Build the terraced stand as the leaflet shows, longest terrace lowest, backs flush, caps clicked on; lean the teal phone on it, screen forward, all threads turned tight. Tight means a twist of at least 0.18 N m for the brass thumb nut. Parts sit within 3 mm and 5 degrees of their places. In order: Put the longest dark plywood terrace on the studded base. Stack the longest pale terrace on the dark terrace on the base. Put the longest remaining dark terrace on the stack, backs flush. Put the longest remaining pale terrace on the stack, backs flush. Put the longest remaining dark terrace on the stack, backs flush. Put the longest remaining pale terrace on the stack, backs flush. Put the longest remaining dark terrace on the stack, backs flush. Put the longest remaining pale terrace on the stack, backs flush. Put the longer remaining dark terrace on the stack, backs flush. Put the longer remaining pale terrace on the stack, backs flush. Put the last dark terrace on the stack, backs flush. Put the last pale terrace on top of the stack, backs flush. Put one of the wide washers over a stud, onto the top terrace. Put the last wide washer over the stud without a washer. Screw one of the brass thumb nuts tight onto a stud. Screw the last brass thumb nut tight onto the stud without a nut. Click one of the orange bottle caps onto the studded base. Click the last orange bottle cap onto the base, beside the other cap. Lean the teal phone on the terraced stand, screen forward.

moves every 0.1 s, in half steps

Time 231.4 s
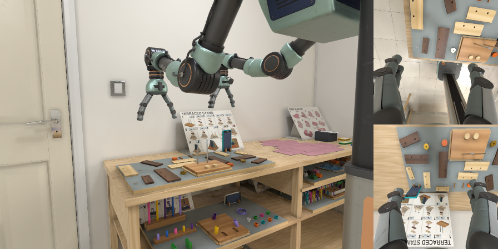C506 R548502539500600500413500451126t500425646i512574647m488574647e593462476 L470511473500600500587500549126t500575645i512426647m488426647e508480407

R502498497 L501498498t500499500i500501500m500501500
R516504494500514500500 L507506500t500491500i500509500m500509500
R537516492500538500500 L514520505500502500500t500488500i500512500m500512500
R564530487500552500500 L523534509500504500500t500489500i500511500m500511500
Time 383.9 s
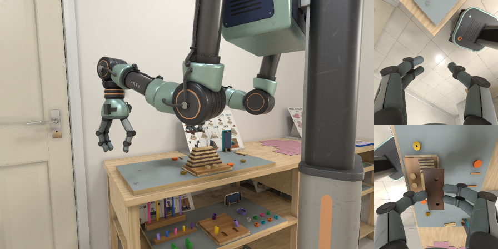C506 R512532506500600500454500589027t500476630i512520630m488521630e568499458 L446531420500600499592500462048t500533646i512468646m488468646e505498374

B490484482
hold
hold
hold
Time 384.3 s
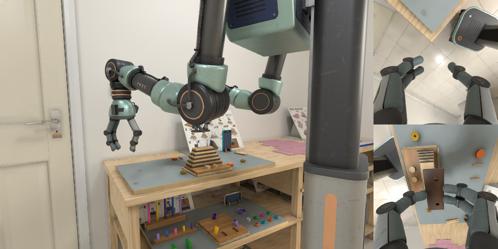C506 R516532507500600500455500589027t500476630i512520630m488521630e574499459 L448532423500600499592500460048t500533646i512468646m488468646e508498377

hold
hold
hold
hold
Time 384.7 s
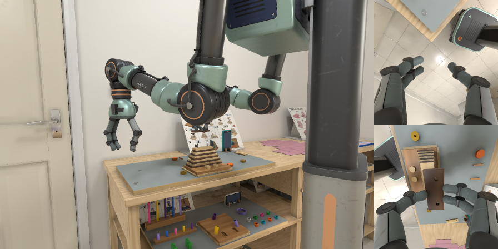C506 R517532508500600500455500589027t500476630i512520630m488521630e575499459 L448532423500600500592500460048t500533646i512468646m488468646e508498377

hold
hold
Rt500516490i500488495
R503500498
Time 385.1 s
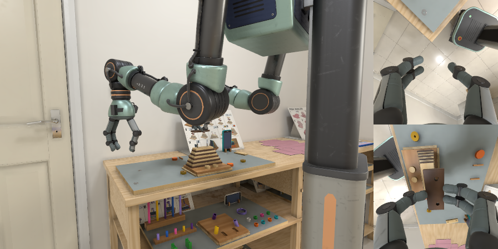C506 R516532507500600500455500589027t500476630i512521631m488521630e575499460 L448532423500600500592500460048t500533646i512468646m488468646e508498377

R507504493
R507512486
R509524480
R509530480
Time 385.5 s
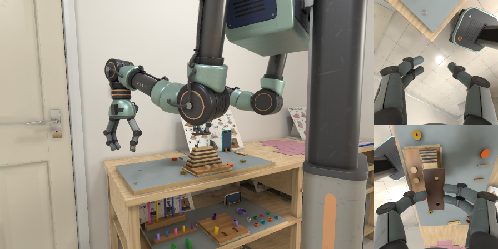C506 R518536505500600500455500589027t500477629i512521631m488521631e576499456 L448532423500600500592500460048t500533646i512468646m488468646e509498377

R506528487
R505522492
R502512496
hold
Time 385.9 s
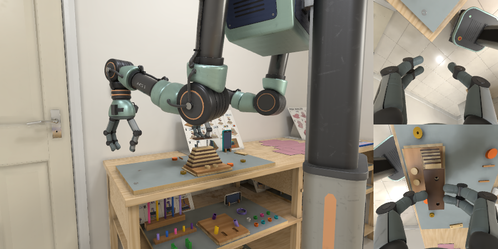C506 R518540503500600500455500589027t500477629i512521631m488521631e578500454 L448532423500600500592500460048t500533646i512468646m488468646e508498377

R502500499
hold
hold
R503500498503500501500
R504502499504498502500
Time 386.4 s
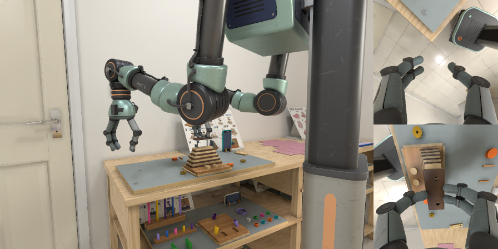C506 R518541503500600501455499589027t500477629i512521631m488521631e578500453 L448532423500600500592500460048t500533646i512468646m488468646e508498377

R503506498504498502500
R502508499
R502508499
R502508499
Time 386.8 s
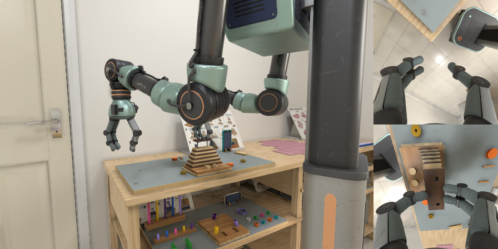C506 R518543504499600502454497589027t500477629i512521631m488521631e579500452 L448532423500600500592500460048t500533646i512468646m488468646e508498377

R502510499
R502508499
R502508499
R501508497
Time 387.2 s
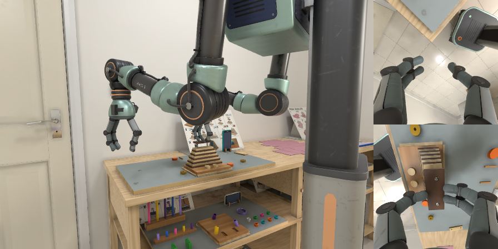C506 R518545504499600502454498589027t500477629i512521631m488521631e579500452 L448532423500600500592500460048t500533646i512468646m488468646e508498377

R501510497
R502508499
R502508499
R502508499t500515492i500487494
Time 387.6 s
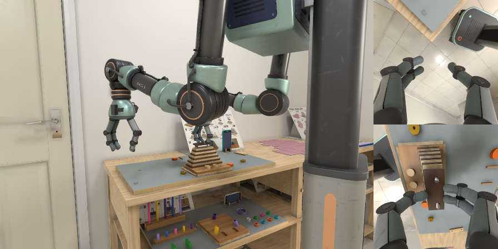C506 R518547504499600502454498589027t500477629i512521631m488521631e580500452 L448532423500600500592500460048t500533646i512468646m488468646e508498377

R502510499
R502508499
R502508499
R502508499
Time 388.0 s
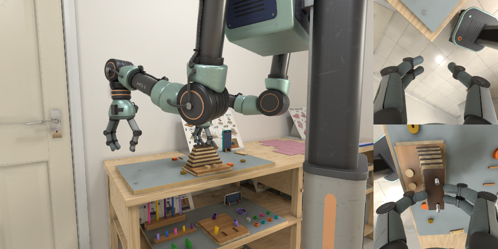C506 R518549504499600502455498589027t500477629i512521631m488521631e580500452 L448532423500600500592500460048t500533646i512468646m488468646e508498377

hold
hold
hold
Rt500508496i500493497m500494497
Rt500500499i500499500m500499500
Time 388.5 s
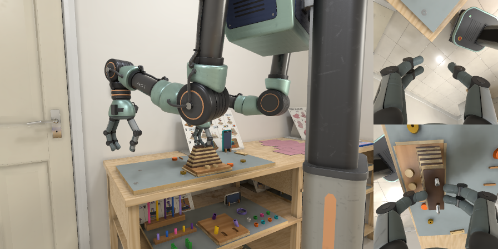C506 R518550504499600502455498589027t500476629i512521631m488521631e580500452 L448532423500600500592500460048t500533646i512468646m488468646e508498377

Rt500498500i500502500m500502500
Rt500497500i500503500m500503500
Rt500496500i500505500m500505500
Ri500505500m500504500
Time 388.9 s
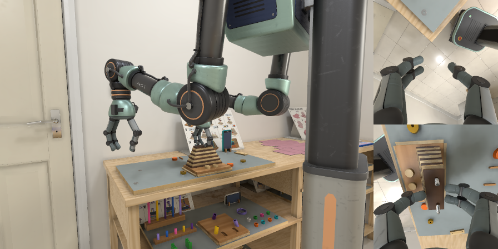C506 R518550504499600502455498589034t500473629i512524631m488524631e580500452 L448532423500600500592500460048t500533646i512468646m488468646e508498377

Rt500498500i500503500m500503500
R501498497
hold
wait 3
R502474499
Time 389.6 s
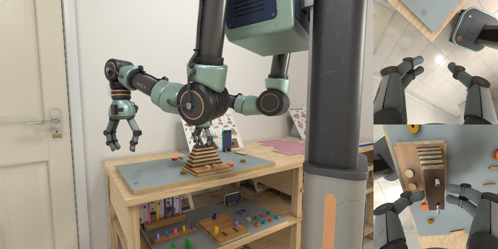C506 R518550503499600502454498589038t500472629i512526631m488527631e580500452 L448532423500600500592500460048t500533646i512468646m488468646e508498377

R507454503500496500500t500502501i500499500m500499500
R526460526500478500500
R552484550499458498500
R570506567499446498500t500501500
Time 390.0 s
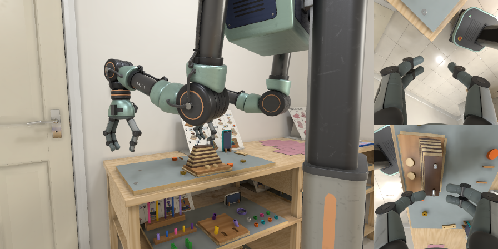C506 R524543509499600502441498581035t500473630i512526631m488526631e586500459 L448532423500600500592500460048t500533646i512468646m488468646e508498377

R576518572499446498500
R577524574500444500500
R574526574500442500500
R573526572500444500500
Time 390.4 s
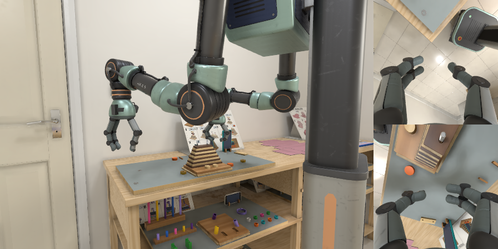C506 R540548525499600501413499550035t500474630i512526631m488526631e604494476 L448532423500600500592500460048t500533646i512468646m488468646e508498377

R573524572500444500500
R577524574500444500500
R575526571501444497500
R576526572502442499500
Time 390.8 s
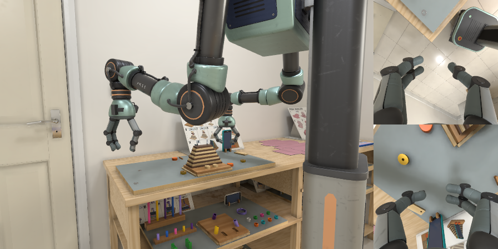C506 R555554541500600500401500511035t500474630i512526631m488526631e615486488 L448532423500600500592500460048t500533646i512468646m488468646e508498377

R573524572500444500500
R575524571500444500500
R571526568502444499500
R566530565502444499500
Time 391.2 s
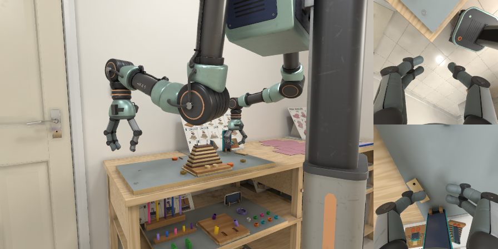C506 R571560556500600500405500470035t500474630i512526631m488526631e618479495 L448532423500600500592500460048t500533646i512468646m488468646e508498377

R558534556500444500500
R537534535502454499500
R516530513502468499500
R504516499502484499500
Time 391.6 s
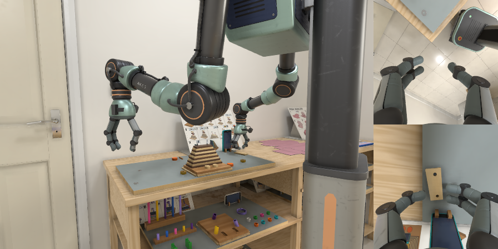C506 R580568565500600499420499441035t500474630i512526631m488526631e612479499 L448532423500600500592500460048t500533646i512468646m488468646e508498377

R502504496502494499500
hold
hold
R499506498
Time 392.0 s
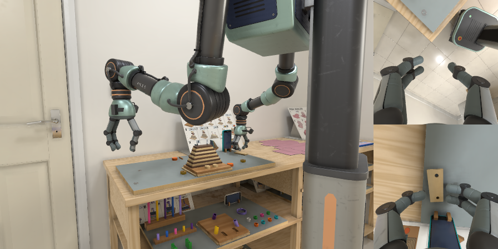C506 R580569565500600500421500438035t500474630i512526631m488526631e612479499 L448532423500600500592500460048t500533646i512468646m488468646e508498377

R498516497
R498520497
R501518497
R501514497
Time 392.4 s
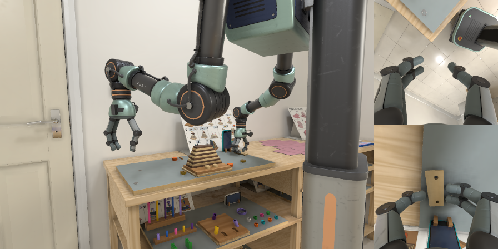C506 R580573565500600500421500439035t500474630i512526631m488526631e608481498 L448532423500600500592500460048t500533646i512468646m488468646e508498377

R501508497
R502502499
hold
hold
Rt500504500i500495500m500496500
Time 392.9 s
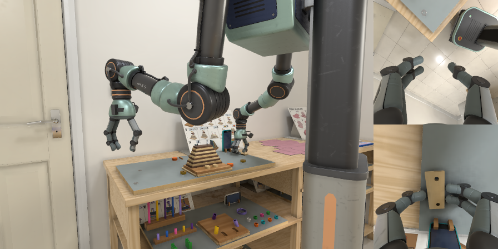C506 R580575565500600500421500438035t500474630i512526631m488526631e607481499 L448532423500600500592500460048t500533646i512468646m488468646e508498377

Rm500495500
R501498497t500504500i500494500m500495500
Rt500500499i500497500m500495500
Rt500501498i500497498m500498498
R501498497t500507495i500493496m500494496
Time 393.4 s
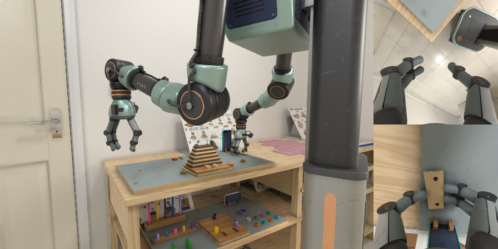C506 R580575565500600500421500438027t500476629i512520631m488521630e607481499 L448532423500600500592500460048t500533646i512468646m488468646e508498377

Rt500509496m500494497
Rt500506498i500495499m500496499
Rt500506498i500495499
Rt500507497i500494498m500495499
Rt500508497i500493498m500494499
hold
Rt500510496m500493498
Ri500492497
hold
Rt500511495m500492497
Rt500512494i500491496
hold
Rt500513494i500490496m500491496
hold
Rt500514493i500489495m500490496
hold
R501498497t500515492i500488495m500489495
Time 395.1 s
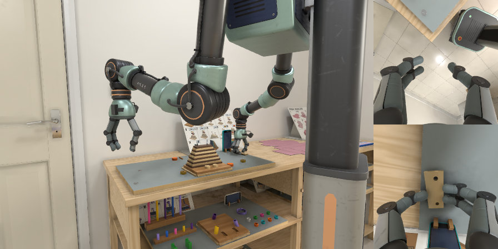C506 R580574565500600500421500438025t500477630i512519631m488520630e607481499 L448532423500600500592500460048t500533646i512468646m488468646e508498377

R499484496500510500500
R493466490500522500500
R475452473500538500500t500516491i500487494m500488494
R454444451500552500500
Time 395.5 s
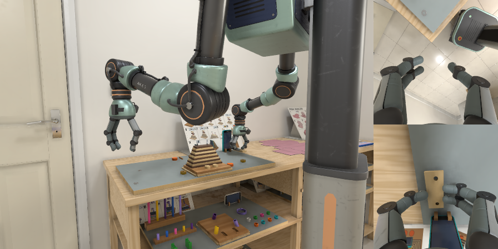C506 R576567561500600500410500456025t500478630i512520631m488520630e612480497 L448532423500600499592500460048t500533646i512468646m488468646e508498377

R439444435500558500500
R433450429500558500500
R428454425499560503500
R426454426499562503500
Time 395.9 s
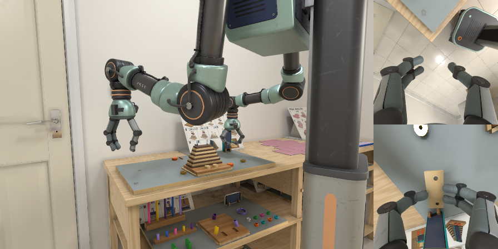C506 R561557547500600501400500498025t500478630i512520631m488520630e617482492 L448532423500600499592500460048t500533646i512468646m488468646e508498377

R429456427498560501500
R427454424498562501500
R427454424500562500500
R427456424500560500500
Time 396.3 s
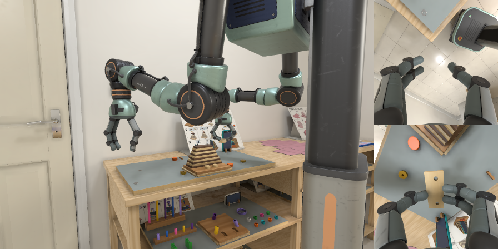C506 R546548531500600501409499541025t500478630i512520631m488520630e611489484 L448532423500600499592500460048t500533646i512468646m488468646e508498377

R425456425500560500500
R426456426498562501500
R428456425498562501500
R428460425500558500500
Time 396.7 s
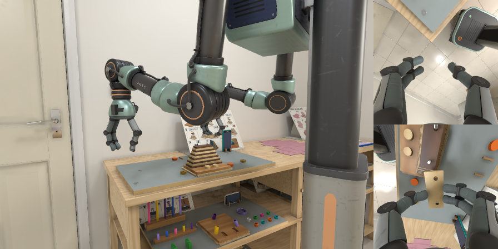C506 R530539516499600501436499577025t500478630i512520631m488520630e596497472 L448532423500600499592500460048t500533646i512468646m488468646e508498377

R429472427500550500500
R435486433500538500500
R458508453499520498500
R481524479
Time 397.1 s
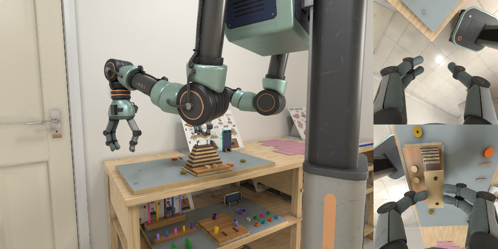C506 R518538504500600500455500589025t500478630i512520631m488520630e578499456 L448532423500600500592500460048t500533646i512468646m488468646e508498377

R497520495
hold
hold
R501498497501500502500
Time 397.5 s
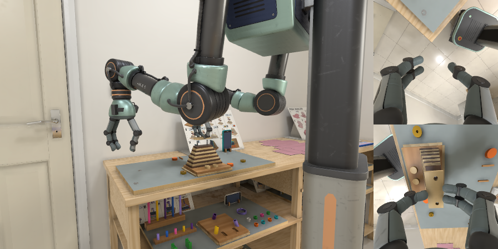C506 R518540504500600500455500589025t500478630i512520631m488520630e578499454 L448532423500600500592500460048t500533646i512468646m488468646e508498377

hold
hold
hold
R504502499498500501500
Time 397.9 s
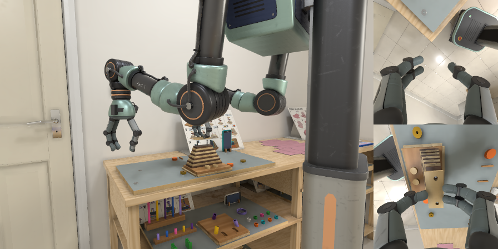C506 R518540504500600500455500589025t500478630i512520631m488520630e578500454 L448532423500600500592500460048t500533646i512468646m488468646e508498377

R503506498
R503508498
R501508497
R502508499
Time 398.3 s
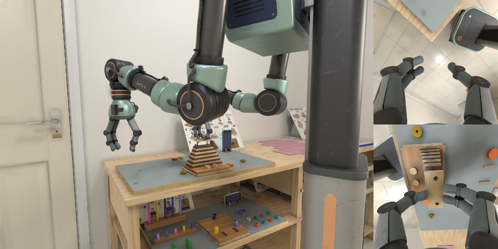C506 R518542504499600500455500589025t500478630i512520631m488520630e579500454 L448532423500600500592500460048t500533646i512468646m488468646e508498377

R502508499
R502508499
R502510499
R502510499
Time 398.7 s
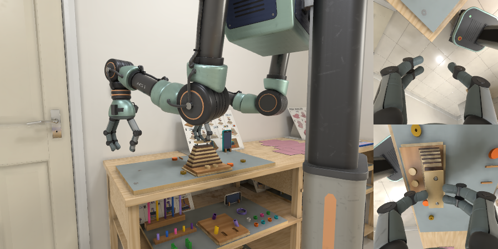C506 R518544504499600500455500589025t500478630i512520631m488520630e579500454 L448532423500600500592500460048t500533646i512468646m488468646e508498377

R501508497
R501508497
R502508499
R502508499
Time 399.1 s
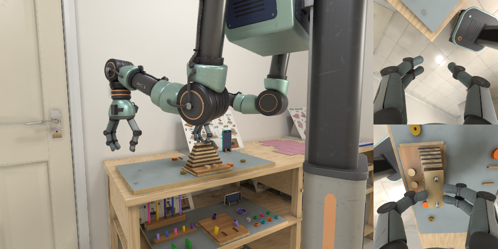C506 R518547504499600500455500589025t500478630i512520631m488520630e580500454 L448532423500600500592500460048t500533646i512468646m488468646e508498377

R502508499
hold
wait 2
Rt500508496i500493497m500494498
Rt500500499i500499500m500499500
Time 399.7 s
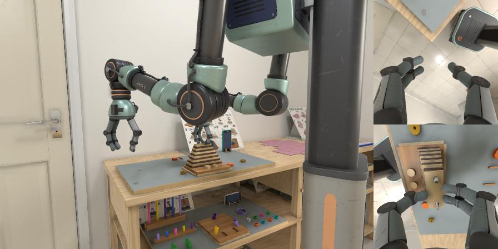C506 R518548504499600500455500589025t500478630i512520631m488520631e580500454 L448532423500600500592500460048t500533646i512468646m488468646e508498377

Rt500498500i500502500m500502500
Rt500497500i500503500m500503500
Rt500496500i500505500m500505500
Rt500496500i500505500m500504500
